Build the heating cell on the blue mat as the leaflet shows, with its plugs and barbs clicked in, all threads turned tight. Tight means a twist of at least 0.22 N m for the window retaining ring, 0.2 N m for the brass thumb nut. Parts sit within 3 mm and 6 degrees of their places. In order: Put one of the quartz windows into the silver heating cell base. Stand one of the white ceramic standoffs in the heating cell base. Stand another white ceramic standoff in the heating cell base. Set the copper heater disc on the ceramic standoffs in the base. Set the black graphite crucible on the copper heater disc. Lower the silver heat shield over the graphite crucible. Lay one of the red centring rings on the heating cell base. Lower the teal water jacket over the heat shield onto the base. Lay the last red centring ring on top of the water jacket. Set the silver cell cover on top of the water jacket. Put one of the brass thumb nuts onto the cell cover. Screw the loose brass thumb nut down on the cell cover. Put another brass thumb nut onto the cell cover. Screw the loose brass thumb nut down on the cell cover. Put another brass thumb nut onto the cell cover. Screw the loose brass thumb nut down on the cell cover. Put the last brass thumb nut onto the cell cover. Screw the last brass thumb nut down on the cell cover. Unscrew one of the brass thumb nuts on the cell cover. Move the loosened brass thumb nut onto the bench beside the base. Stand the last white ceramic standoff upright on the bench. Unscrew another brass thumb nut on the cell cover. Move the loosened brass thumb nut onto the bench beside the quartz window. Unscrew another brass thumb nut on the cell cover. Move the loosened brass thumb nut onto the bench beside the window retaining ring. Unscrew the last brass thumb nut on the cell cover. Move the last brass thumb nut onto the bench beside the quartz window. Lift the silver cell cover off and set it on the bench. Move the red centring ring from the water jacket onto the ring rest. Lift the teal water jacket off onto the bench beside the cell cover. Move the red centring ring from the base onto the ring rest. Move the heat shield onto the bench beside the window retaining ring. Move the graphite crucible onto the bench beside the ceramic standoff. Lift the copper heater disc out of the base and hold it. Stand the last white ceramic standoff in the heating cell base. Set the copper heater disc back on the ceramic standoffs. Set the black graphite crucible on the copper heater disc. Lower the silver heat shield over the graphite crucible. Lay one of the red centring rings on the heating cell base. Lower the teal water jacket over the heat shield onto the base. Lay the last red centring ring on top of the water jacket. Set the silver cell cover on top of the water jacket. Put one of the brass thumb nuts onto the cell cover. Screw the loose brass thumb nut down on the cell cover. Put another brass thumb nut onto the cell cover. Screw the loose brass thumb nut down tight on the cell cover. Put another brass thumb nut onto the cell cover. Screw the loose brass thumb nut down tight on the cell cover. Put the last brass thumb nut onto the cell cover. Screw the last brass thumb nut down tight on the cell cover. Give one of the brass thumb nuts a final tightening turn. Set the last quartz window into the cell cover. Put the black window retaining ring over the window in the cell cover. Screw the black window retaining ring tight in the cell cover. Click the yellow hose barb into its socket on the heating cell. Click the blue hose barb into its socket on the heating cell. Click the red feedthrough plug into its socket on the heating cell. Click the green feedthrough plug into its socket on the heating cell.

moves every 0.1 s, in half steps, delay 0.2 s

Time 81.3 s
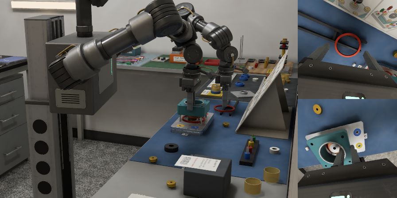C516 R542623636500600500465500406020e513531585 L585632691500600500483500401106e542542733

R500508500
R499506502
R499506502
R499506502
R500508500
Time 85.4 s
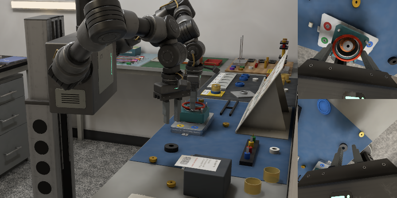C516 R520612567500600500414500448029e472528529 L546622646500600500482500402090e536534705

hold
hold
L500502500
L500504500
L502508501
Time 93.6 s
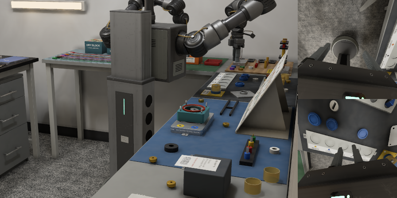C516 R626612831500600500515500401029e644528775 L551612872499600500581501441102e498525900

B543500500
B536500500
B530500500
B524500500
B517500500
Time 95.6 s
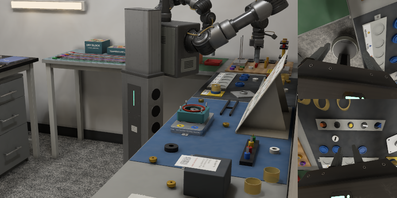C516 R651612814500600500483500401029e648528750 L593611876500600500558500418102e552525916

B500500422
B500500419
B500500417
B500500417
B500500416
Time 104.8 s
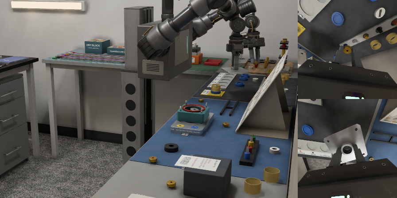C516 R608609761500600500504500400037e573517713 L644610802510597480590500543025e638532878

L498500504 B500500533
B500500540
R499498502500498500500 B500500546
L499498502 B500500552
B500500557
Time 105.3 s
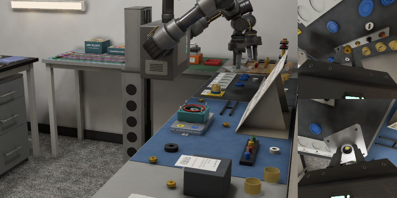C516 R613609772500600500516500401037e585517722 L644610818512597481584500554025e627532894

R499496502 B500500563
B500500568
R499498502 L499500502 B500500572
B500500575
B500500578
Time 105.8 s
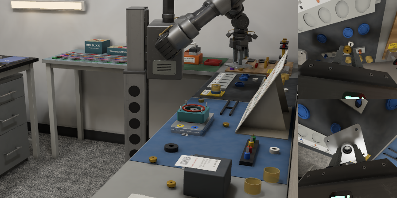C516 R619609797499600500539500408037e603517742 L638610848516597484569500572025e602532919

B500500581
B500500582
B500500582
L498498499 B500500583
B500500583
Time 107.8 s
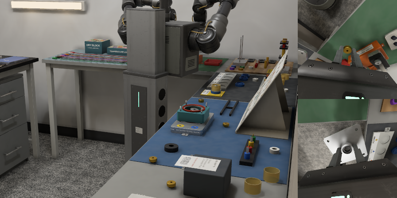C516 R577609890500600500599500485037e617517846 L543610934522597506475500597025e468532942

B498500502
B494500500
B487500499
B479500500
B472500500
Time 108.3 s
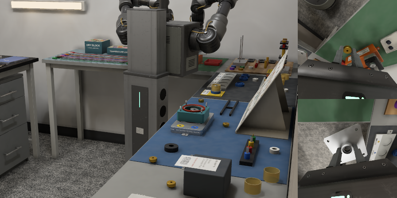C516 R575609890499600499599501487037e615517845 L540610933521597506473500596025e465532939

B465500500
B459500500
B453500500
B448500501
B443500501
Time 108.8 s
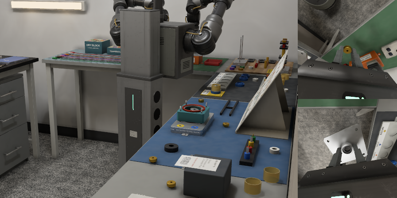C516 R565609875499600500599501487037e604517828 L530610918522597506473500596025e454532922

R499496497 B439500501
B436500500
B433500500
B430500500
B428500501
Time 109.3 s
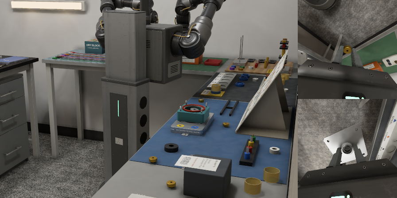C516 R547609848500600500599500487037e585517801 L512610890522597506473500596025e435532894

B427500501
B427500501
B429500500
B430500500
B432500501
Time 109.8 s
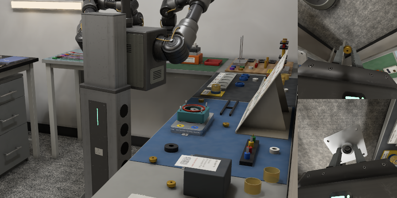C516 R525609815500600500599500488037e564517768 L489610857522597506473500596025e413532861

B435500501
B439500501
B443500500
B449500500
B453500500
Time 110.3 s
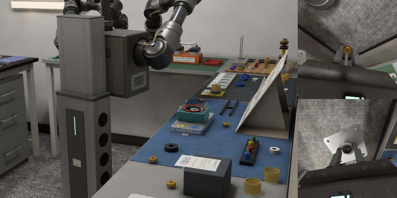C516 R505609785500600500599500488037e544517740 L469610828522597506472500596025e394532832

B460500500
B466500500
B472500500
B479500501
B486500501
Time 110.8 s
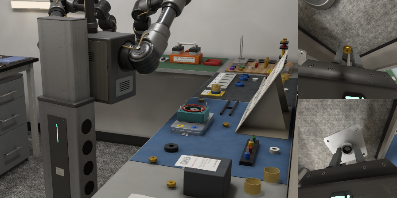C516 R492609766500600500599500488037e533517722 L457610809522597506472500596025e382532814

B493500500
B499500497
B501500491
B500500483
B500500476
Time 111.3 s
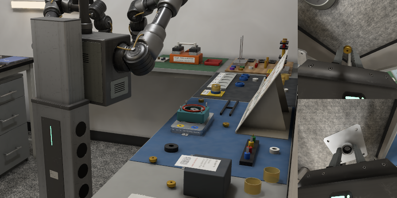C516 R490609762500600500599500487037e531517718 L455610805522597506473500596025e381532812

B500500469
R501498498500502500500 B500500462
L502500501 B500500454
L503500499 B500500449
R502498496 B500500443
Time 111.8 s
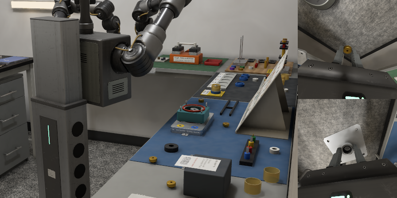C516 R499609755500600500597500475037e535517705 L469610801522597504484500599025e398532817

B500500438
L501498498 B500500432
B500500428
L501498498500502500500 B500500425
B500500422
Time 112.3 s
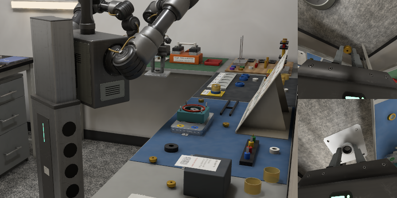C516 R515609736499600500588500453037e539517678 L497610788522597498507500600025e433532820

B500500420
B500500419
B500500418
B500500416
B500500417
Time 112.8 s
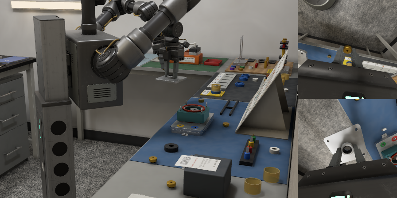C516 R529609707499600500571500429037e534517644 L527610762521597491538500593025e476532812

B500500419
B500500420
B500500422
B500500427
B500500431
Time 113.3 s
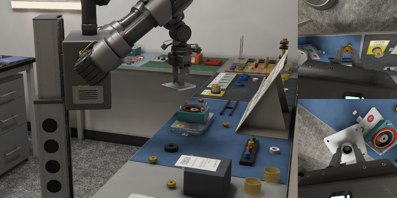C516 R533609675499600500545500411037e519517614 L548610728517597485564500577025e515532791

B500500434
B500500439
B500500446
B500500453
B500500459
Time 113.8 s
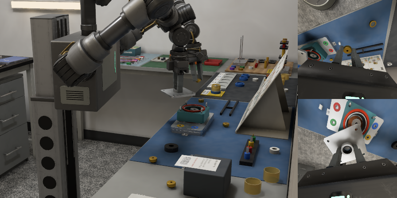C516 R529609649499600500522500402037e501517594 L557610697513597482581500558025e539532767

L499500502 B500500465
L499500502 B500500472
B500500480
R501498503 B500500488
L500498504500498500500
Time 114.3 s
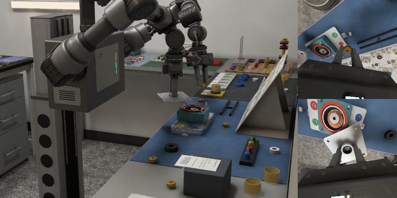C516 R524609636499600500508500400037e490517586 L558610679510597480588500547025e549532753

hold
L499500502
hold
hold
hold
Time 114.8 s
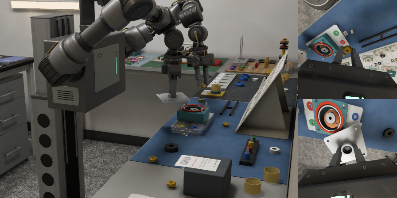C516 R524609635499600500507500400037e490517586 L559610678510597480589500546025e550532752

hold
R507498505500518500500
R514500508500540500500
R521502511500562500500
R529502514500576500500
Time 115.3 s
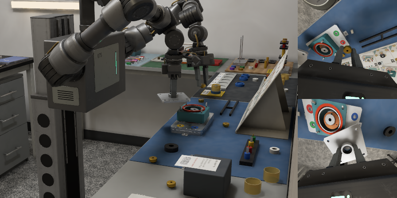C516 R526609636499600500493500400037e491518587 L558610678510597480589500546025e550532752

R532502517500584500500
R531500519498588499500
R531502519498592499500e520518525
R532502517498592499500e520518525
R532502517500590500500e521522524
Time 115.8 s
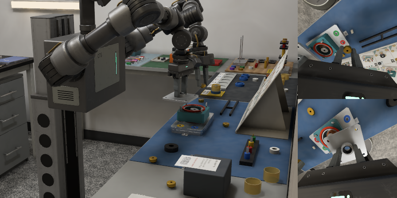C516 R534610640500600500426500433037e497524591 L559610678510597480589500546025e550532752

R532502517500590500500e514512529
R532502517500590500500e510506534
R532502517498590499500e513512531
R526508515500584500500e513514527
R521512511500572500500e509512521
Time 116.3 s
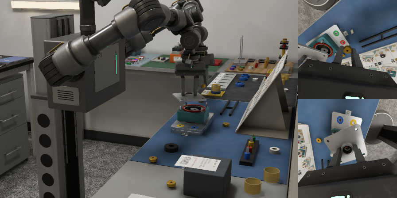C516 R542611645500600500400500510037e501528599 L559610678510597480589500546025e550532752

R515516506500552500500e507512514
R507518505501528498500
R501516503501512498500
R500510500500504500500
hold
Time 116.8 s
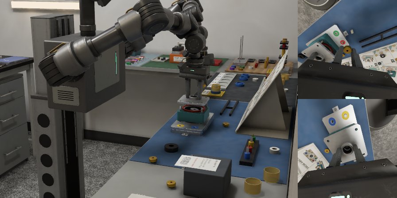C516 R546616646500600500412500548037e503531602 L559610678510597480589500546025e550532752

hold
hold
R500500500
R501504498
R501508498500502500500
R500510500
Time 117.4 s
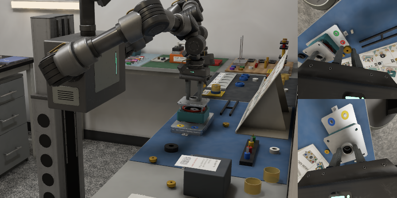C516 R546616646500600500413500549037e504532602 L559610678510597480589500546025e550532752

R500508500
R498508499
R498508499
R500508500
R500508500
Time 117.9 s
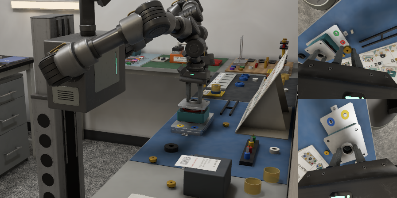C516 R546619646500600500413500549037e505534602 L559610678510597480589500546025e550532752

R500508500
R498506499
hold
hold
hold
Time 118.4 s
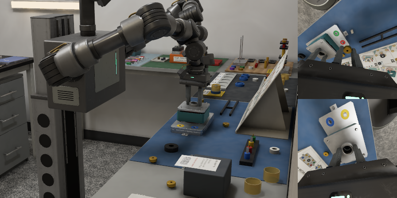C516 R546621646500600500413500549037e505535602 L559610678510597480589500546025e550532752

R500502500500500500510
hold
hold
hold
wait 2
R498484499
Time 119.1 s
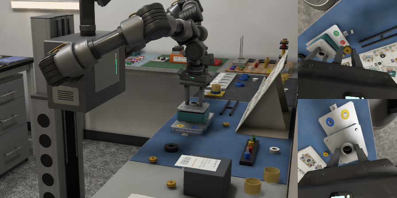C516 R546622646500600500413500549047e505535602 L559610678510597480589500546025e550532752

R496458494500498500500
R483450467500484500492 L492500488500504500500
R464466425500464500500 L477500467500512500500
R449490388500450500500e457468394 L457500437500522500500
R442504372500446500500e449474384 L440500410500530500500
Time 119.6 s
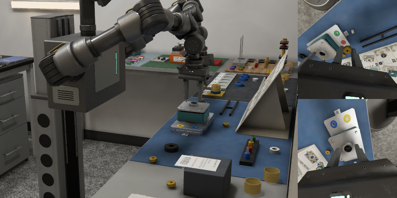C516 R543614639500600500408500538039e501529594 L557610675510597479590500543025e550532749

R441510372499446502500e443484386 L431502396500536500500
R440510373499446502500e439492390 L427502394500538500500
R441510376499444502500e432494396 L429504399500538500500
R441512376500444500500e426498402 L434510408500534500500
R442512374500444500500e421502409 L451518430497526501500
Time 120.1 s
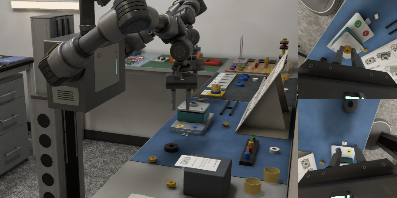C516 R527616606500600500401500489039e485525564 L540611650503598478599500513025e550529723

R442512374499444502500 L473526461497516501500
R443510377497444501500 L490528487
R443510377498444499500 L498522499
R448522385500448500500e418522436 L502510501
R454544403500452500500e438544440 L500502500
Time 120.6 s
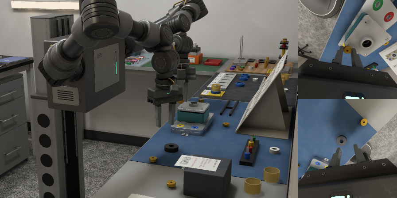C516 R512619573501600500419500442039e463528541 L533617640500597477600500500025e551533712

R469554433498466499500e468556452
R486554466497482501500
R498540490
R500524500
R499512502
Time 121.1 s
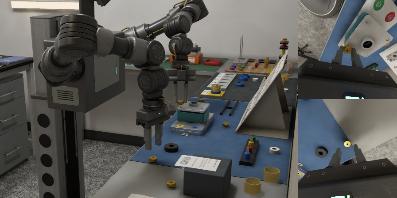C516 R505631557500600500436500423039e455539531 L533617639500597477600500500025e551533712

hold
hold
hold
hold
hold
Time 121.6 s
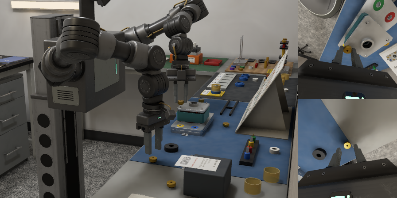C516 R505633557500600499436500423039e455540531 L533617640500597477600500500025e551533712

L500500500
L500504500
L501506498
L501508498
L500508500
L499508502
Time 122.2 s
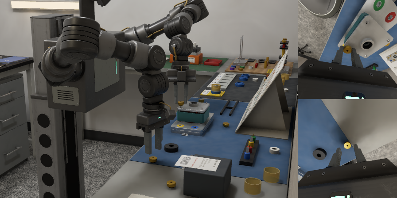C516 R505633558500600499436500423039e455540531 L533618639500597477600500500025e551534712

L502508501
L500500500500500500500
hold
hold
hold
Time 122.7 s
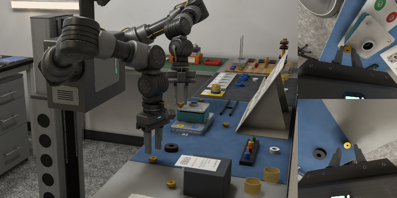C516 R505633558500600499436500423039e455540531 L533619639500597477600500500024e551534712

hold
hold
L500500500500500500510
L500500500501500498500
hold
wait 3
